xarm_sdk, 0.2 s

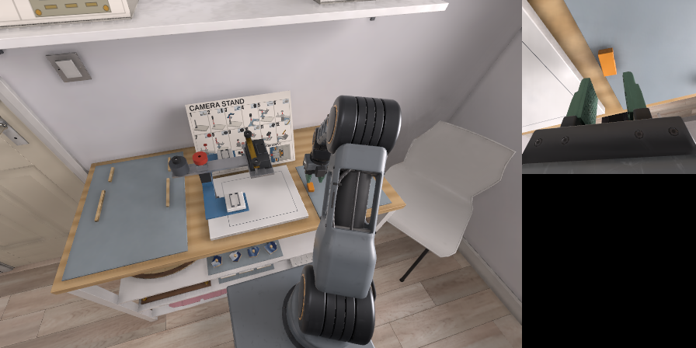R 480 -188 80, -1 1 -100, -21 -98 -1, 36. Base. Head -15 50. Camera 15 146 737, 62 -17 -77, -26 -97 0
arm.set_servo_cartesian([480.1, -188.2, 80.4, -179.7, 0.7, -12.4])
arm.set_gripper_position(325)
base.move(0.0, 0.0, 0.0)
head.move(-14.9, 49.9)

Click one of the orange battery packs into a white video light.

arm.set_servo_cartesian([481.0, -188.4, 69.3, -179.7, 0.2, -12.9])
arm.set_gripper_position(352)
